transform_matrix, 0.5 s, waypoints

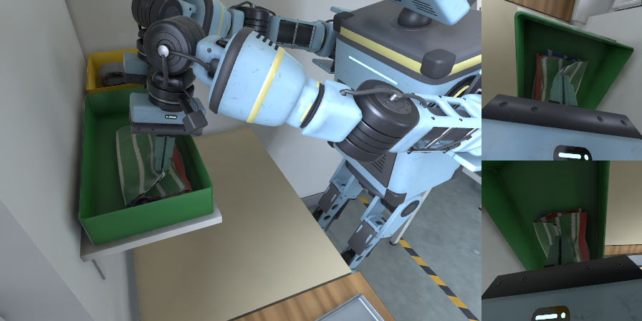R 649 -84 1208, 25 1 -97, -97 0 -25, 2. L 654 104 1210, 26 0 -97, 97 0 26, 2. Base. Camera 669 521 1553, -29 -71 -65, -93 36 1
right matrix: 0.000 -0.968 0.253 0.649 -1.000 0.002 0.008 -0.084 -0.008 -0.253 -0.968 1.208; gripper: 0.002
left matrix: 0.000 0.966 0.258 0.654 1.000 -0.001 0.002 0.104 0.003 0.258 -0.966 1.210; gripper: 0.002
base: 0.000 0.000 0.000

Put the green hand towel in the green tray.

right matrix: -0.002 -0.986 0.169 0.639 -1.000 0.004 0.007 -0.084 -0.008 -0.169 -0.986 1.192; gripper: 0.000
left matrix: -0.008 0.985 0.173 0.644 1.000 0.007 0.004 0.104 0.003 0.173 -0.985 1.195; gripper: 0.000
